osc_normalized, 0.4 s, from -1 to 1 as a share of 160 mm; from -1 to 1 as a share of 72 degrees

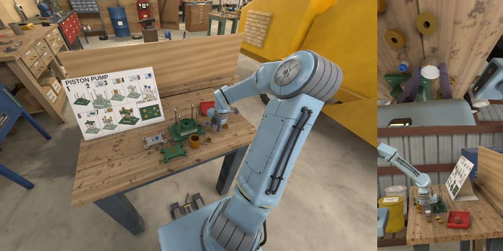R 458 -195 37, 0 0 -100, -96 -27 0, 37. Base. Camera 16 153 573, 67 -28 -69, -38 -92 0

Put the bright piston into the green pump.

[0.001, 0.002, 0.124, 0.000, 0.000, 0.000, 0.28, 0.000, 0.000, 0.000]
